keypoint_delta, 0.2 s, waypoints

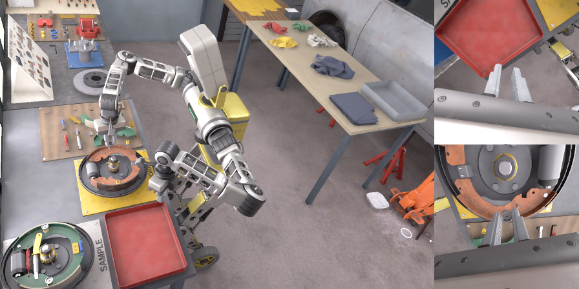R -259 1011 1000, 0 100 -1, -86 0 -52, 19. L -17 930 699, 0 100 0, 46 0 89, 19. Base. Camera 1165, 13 68 72, 98 -18 0

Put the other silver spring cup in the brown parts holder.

R479513548485501491517501511 L500500500500500500500500500 B500500500
